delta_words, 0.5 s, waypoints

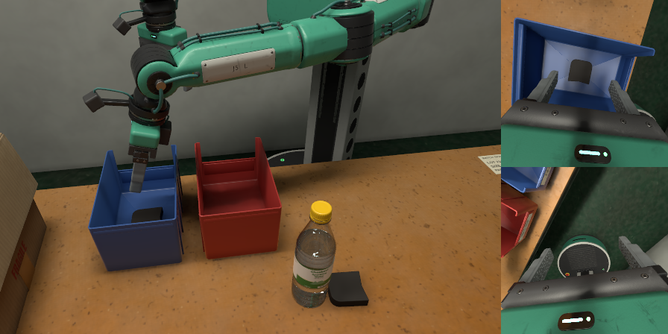R -195 389 843, 0 100 0, -81 0 59, 110. L -221 459 582, -31 95 -4, -17 -1 99, 86. Camera 607, 0 61 79, 100 1 0

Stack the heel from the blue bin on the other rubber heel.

R right 0 tipaway 0 L left 1 down 125 away 2
